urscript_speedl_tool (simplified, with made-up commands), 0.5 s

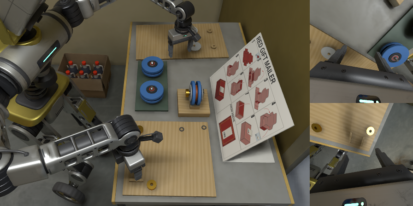R -72 768 332, 0 100 0, 49 0 -87, 81. L 115 808 891, -1 100 0, -91 -1 -41, 84. Base. Camera 909, 0 80 60, 100 0 0

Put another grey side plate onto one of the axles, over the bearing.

right: speedl(in_tool([0.000, 0.000, 0.000, 0.00, 0.00, 0.00]), a=5)
right: rq_move(67)
left: speedl(in_tool([-0.122, -0.194, 0.036, 0.00, 0.01, 0.01]), a=5)
left: rq_move(60)
set_base([0.000, 0.000, 0.000])
